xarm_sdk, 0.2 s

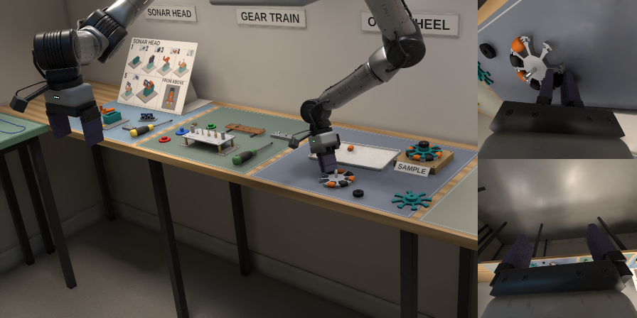R 630 -55 1204, 0 0 -100, 0 -100 0, 94. L -100 75 845, 20 31 -93, -50 -78 -38, 17. Base. Camera 1293 938 1600, -69 -60 -39, -61 78 -11
right.set_servo_cartesian([630.3, -55.4, 1204.2, 180.0, 0.0, 0.0])
right.set_gripper_position(850)
left.set_servo_cartesian([-99.8, 75.3, 844.9, -158.0, -0.1, -32.8])
left.set_gripper_position(152)
base.move(0.0, 0.0, 0.0)

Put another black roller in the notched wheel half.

left.set_servo_cartesian([-99.7, 74.9, 840.7, -158.0, -0.1, -32.7])
left.set_gripper_position(115)
